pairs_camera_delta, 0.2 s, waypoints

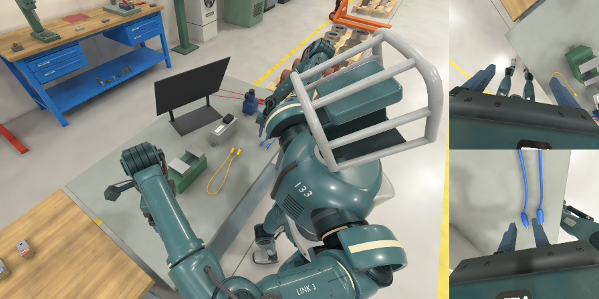R 215 -73 1195, -10 78 62, 83 40 -38, 31. L -162 160 583, 1 67 74, -12 -74 66, 110. Base. Camera 1777, -1 -67 -74

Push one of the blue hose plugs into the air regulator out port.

R: position x=-2 y=+20 z=+17 rotation rx=+0.1 ry=-0.3 rz=-0.3 | L: position x=+0 y=+0 z=+0 | base forward=+0 left=+0 turn_left=+0.0
